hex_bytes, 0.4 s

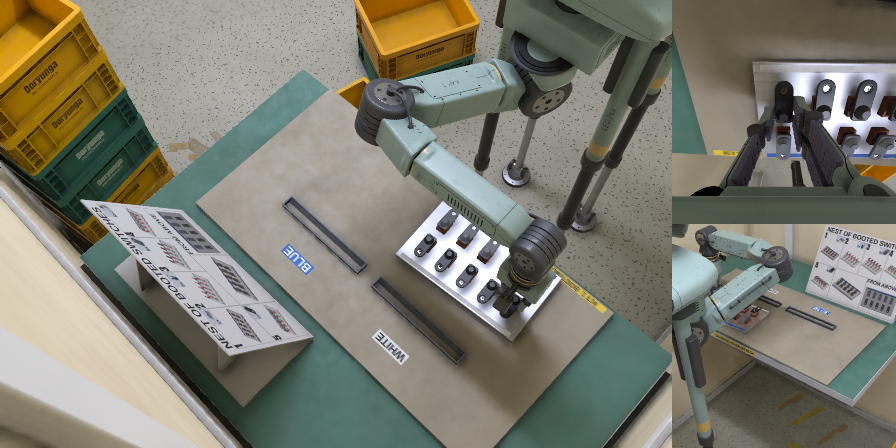R 240 1311 465, 0 100 0, -75 0 66, 22. Base. Camera 1376, -7 90 44, 100 8 0

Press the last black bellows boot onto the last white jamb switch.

8007FF816800800800E58800800800
